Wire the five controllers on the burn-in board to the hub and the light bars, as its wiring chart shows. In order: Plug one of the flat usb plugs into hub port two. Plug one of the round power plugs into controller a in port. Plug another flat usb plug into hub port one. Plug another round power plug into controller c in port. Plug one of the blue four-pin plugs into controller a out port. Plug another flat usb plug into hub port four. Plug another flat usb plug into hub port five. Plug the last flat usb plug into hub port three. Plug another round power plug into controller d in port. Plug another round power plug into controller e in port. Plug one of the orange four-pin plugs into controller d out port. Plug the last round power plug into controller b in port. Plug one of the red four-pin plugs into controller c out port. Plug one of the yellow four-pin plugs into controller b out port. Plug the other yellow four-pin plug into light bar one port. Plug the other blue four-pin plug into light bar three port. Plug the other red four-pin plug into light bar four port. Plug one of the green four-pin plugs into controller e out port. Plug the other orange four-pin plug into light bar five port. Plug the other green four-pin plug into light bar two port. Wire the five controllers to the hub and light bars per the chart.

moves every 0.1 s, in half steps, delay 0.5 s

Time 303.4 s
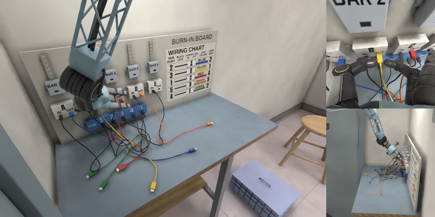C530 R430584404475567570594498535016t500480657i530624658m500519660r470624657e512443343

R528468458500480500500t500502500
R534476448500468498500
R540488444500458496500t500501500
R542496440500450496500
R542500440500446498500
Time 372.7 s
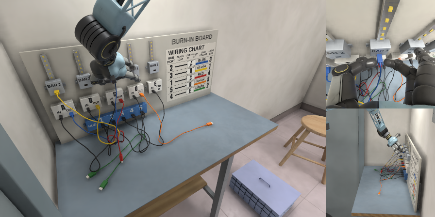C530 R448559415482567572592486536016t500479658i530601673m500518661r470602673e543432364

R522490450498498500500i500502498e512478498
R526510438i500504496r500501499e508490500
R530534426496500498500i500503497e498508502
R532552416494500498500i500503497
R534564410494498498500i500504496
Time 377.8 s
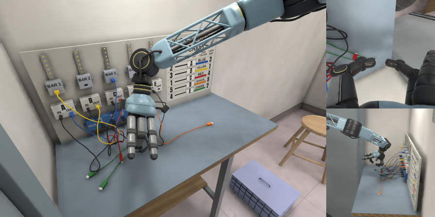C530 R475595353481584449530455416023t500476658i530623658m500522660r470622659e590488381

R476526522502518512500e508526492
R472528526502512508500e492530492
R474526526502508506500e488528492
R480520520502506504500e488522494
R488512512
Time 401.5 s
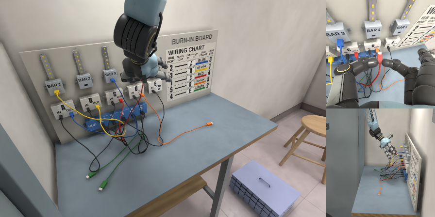C530 R478556413488567574596489527007t500482659i530605671m500513660r470606671e539407350

Rt500516489i500494503m500477484r500494503
R498500504t500513492i500493504m500482489r500493504
Rt500512493i500494503m500483490r500493503
Rr500496502
hold
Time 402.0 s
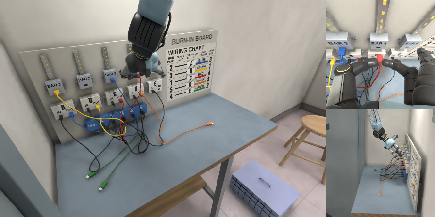C530 R473558423476567570591490541007t500482659i530603672m500512660r470603672e543410355

R500500500
hold
R498500502494500502500
R496502506488500504500
R498500508484500506500t500513492m500482489
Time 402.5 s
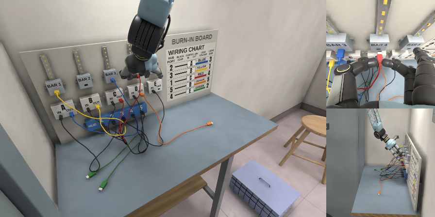C530 R473559424476567570591490541007t500482659i530595676m500512661r470594676e543412355

R496500506484500504500t500512492m500483490
R496498506490500502500t500513492m500482489
R494500506i500499500
R496500508t500512492m500483490
R498500508
R496500506502504496500
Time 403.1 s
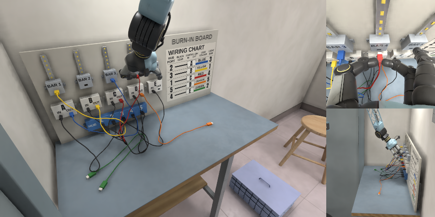C530 R472559425474571565591496541007t500482659i530595676m500512661r470594677e545411356

R494498508504508494500t500514491i500501500m500480487
R492498506504506494500t500516490m500476484
Rt500517488m500473481
Rt500519487m500470478
Rt500521485m500468475
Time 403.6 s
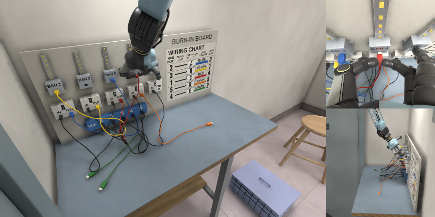C530 R471559427474574562591498541007t500482659i530594677m500513661r470594677e546411356

Rt500522485m500466474
hold
hold
hold
R500500504
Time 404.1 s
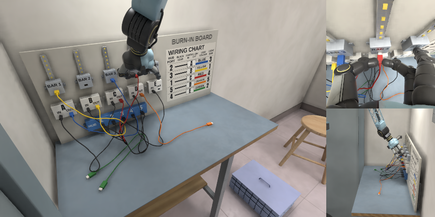C530 R470559427478574564592494538007t500483658i530595677m500513661r470594677e541411353

R502498500
R502496500
R502496500
R500498500t500520486i500498501m500470477r500499500
R498498502t500517489i500495502m500475482r500494502
R498500504t500513491i500494502m500479486r500493503
R498500506t500511493i500497501m500483489r500497501
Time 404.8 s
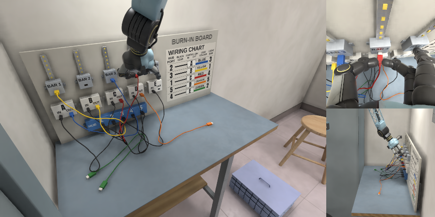C530 R471559427478573564592494538007t500483659i530595677m500513661r470594677e541411353

Rt500513491i500501499m500480486r500502499
Rt500516490i500503499m500476484r500504498
R498498506t500518488i500503499m500474481r500504498
Rt500520487i500503499m500471479r500503499
Rt500522485m500468476
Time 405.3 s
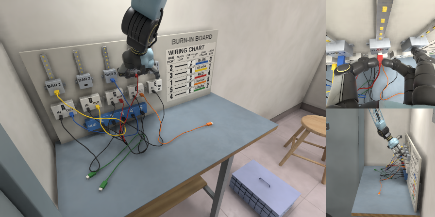C530 R470559427478573564592494538007t500483659i530591678m500513661r470590678e541410353

Rt500523484m500467474r500502500
hold
R502500502502500502500
R502502500506498504500
R504504500508496504500
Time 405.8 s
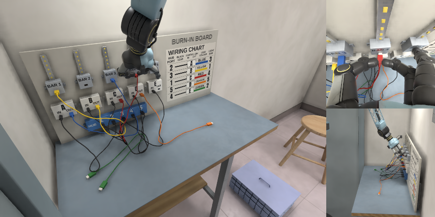C530 R470559427478573564592494538007t500482659i530593677m500513660r470593677e541410353

R502504498510494506500t500521485m500470477r500499500
R498502500508496506500t500518488i500498501m500473482r500498501
R498500502t500515490i500495502m500478485r500496501
R498500504i500497501m500478486r500497501
R496500506t500517489i500500499m500475483r500499500
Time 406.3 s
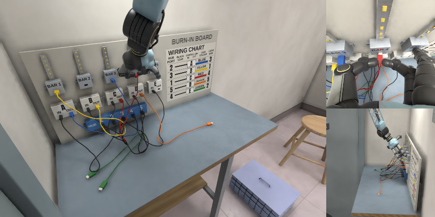C530 R471559427477571566592494538007t500482659i530594677m500513660r470595677e542411354

Rt500519487i500502499m500472480r500502499
Rt500521485i500503499m500470477r500503499
R496500506t500523484m500467475
hold
hold
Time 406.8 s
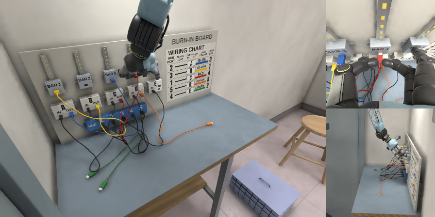C530 R470559427474568568592495540007t500482659i530591678m500513660r470591678e544413357

R500500502
R502500500
R504500496500496500500
R506500494500492500500
R506500496500490500500t500520486i500498501m500471479r500499500
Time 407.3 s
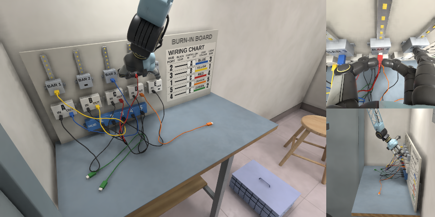C530 R470559427473568568592495540007t500482659i530594677m500513660r470594677e544413357

R504500500500492500500t500517488i500494502m500475483r500494502
R502500500500494500500t500514491i500493502m500480488r500494502
Rt500512492i500496501m500482489r500497501
Rt500515490i500499501m500478486r500502499
Rt500517488i500501500m500475483r500504499
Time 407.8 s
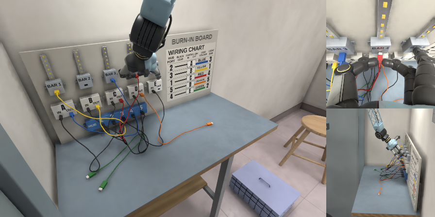C530 R471559426471568567590495543007t500483659i530594677m500513660r470594677e546413357

Rt500519487i500501500m500472480
Rt500521485i500501499m500470477r500503499
Rt500523483m500467474
hold
Ri500501500
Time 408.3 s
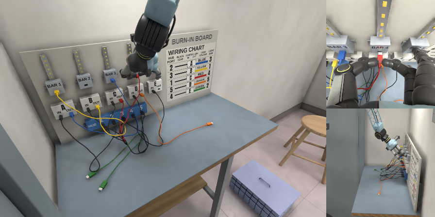C530 R472559426469568567589495546007t500483659i530592677m500513661r470590678e548412358

R500500500500502500500
R498500500
R496500498500504500500
Rt500520486i500498501m500471479r500499500
R498500502t500517488i500493503m500475483r500494502
R498500506t500514491i500493503m500480488r500493503
R498500506t500511492i500496501m500483490r500497501
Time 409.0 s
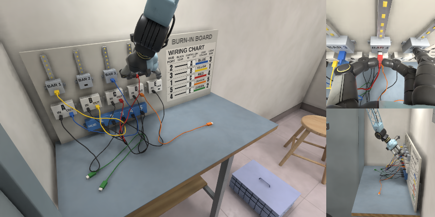C530 R471559426470568567589495545007t500483659i530595676m500513661r470594677e547413358

R496500506500500500500t500514491i500499500m500480488r500502499
R494500508498500500500t500516489i500501500m500477484r500505498
R494498510498500500500t500518488i500501500m500474482
R496498508500500500500t500520486m500471479r500503499
R498500508t500522484m500468476r500502499
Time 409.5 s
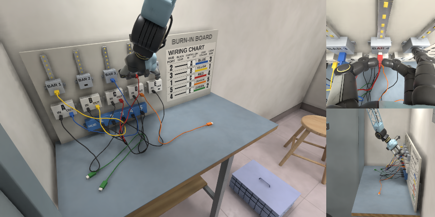C530 R471559426471568568590495544007t500483659i530592677m500513661r470588679e546413358

Rm500467474
Ri500501500
hold
hold
R498500510
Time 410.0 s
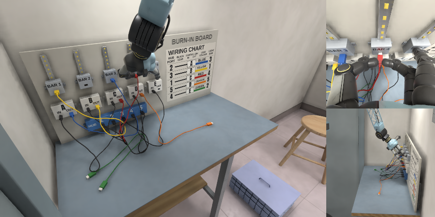C530 R470559427472568568591495542007t500483659i530594677m500513661r470593677e545413357

R496500512
R496498514
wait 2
R498500508
R500500504
R504500500498498504500
R506500498494498508500
R508498498492498514500
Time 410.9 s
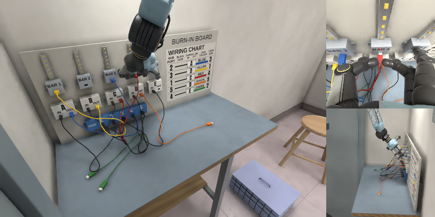C530 R470559427472568568591496542007t500483659i530595677m500513661r470594676e545413357

R504498498490498516500
R504500502492498514500t500521485m500470478
R502500502494498510500i500499500
R498500502t500518487m500473481r500499501
R498498504t500515489i500497501m500477485r500496502
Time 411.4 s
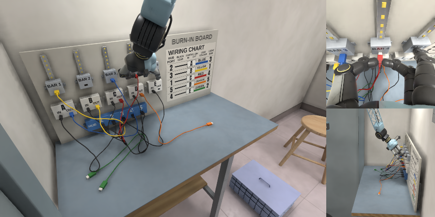C530 R471559426470568567591499542007t500483659i530595677m500513661r470594676e547413359

R496498504500500502500t500512492i500496501m500482489r500495502
R496500506t500514491i500497501m500480488r500498501
R496500508t500516489i500499500m500477485r500502499
R494498510t500518488m500474482
Rt500520486i500501500m500471479r500503499
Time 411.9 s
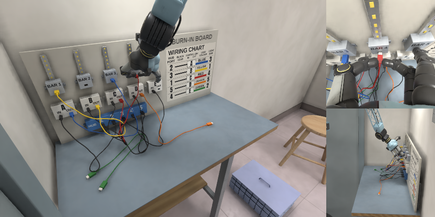C530 R471559426463569562590510542007t500483659i530594677m500513661r470594676e557414364

R496498510t500522484m500468476r500502499
Rt500523483m500467474
hold
hold
R496500510504498496500
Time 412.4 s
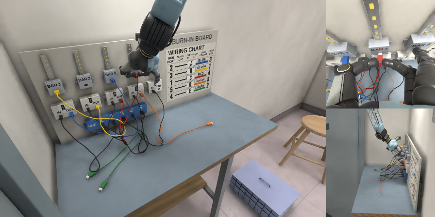C530 R470559427463569562590511542007t500483659i530594676m500513661r470592677e556415364

R496500512506498492500
R496500512506498490500
R496498514506498490500
R496498514504498492500
hold
R498498514502498498500
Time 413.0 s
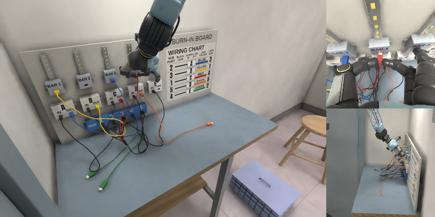C530 R470559427464569563590509542007t500483659i530595676m500513660r470594676e555415363

hold
hold
R498498514502500498500
R500498516502502498500
R502500516504504500500
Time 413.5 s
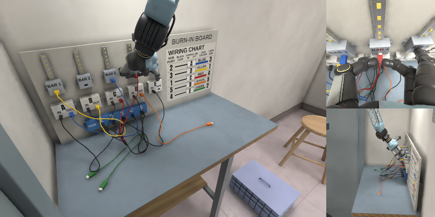C530 R470559427468569565591503542007t500483659i530597676m500513660r470594676e550414360

R502500516506508502500
hold
R502500518504504502500
hold
R504498518504502500500
hold
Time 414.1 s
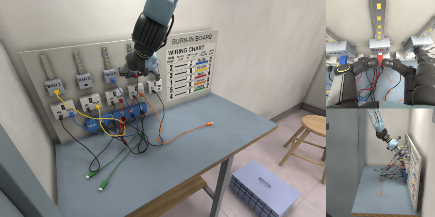C530 R470559427469568566591503541007t500483659i530596676m500513661r470594676e549414360

hold
R504498516
R506498514
R506498512
R506498510
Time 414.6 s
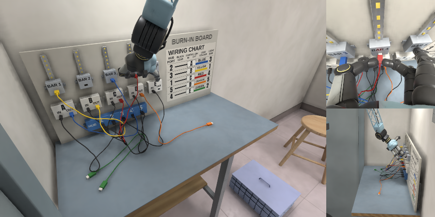C530 R470559427469567568592503538007t500483659i530595676m500513661r470594676e549415360

hold
hold
hold
hold
Rt500520487i500499500m500470478
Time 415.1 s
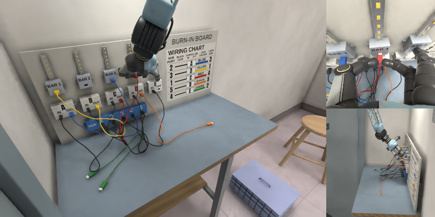C530 R470559427470566568592503538007t500483659i530595676m500513661r470594676e549415360

Rt500516489i500498500m500475482r500499500
Rt500514491m500478486
Rt500512492m500481487
R506498510t500511493i500501500m500483489r500501500
Rm500484490
Rt500510494m500485491
Rm500486491
Rt500509495m500487492
Rt500508495m500489493
Rt500508496m500490494
R506500508502504500500t500507496
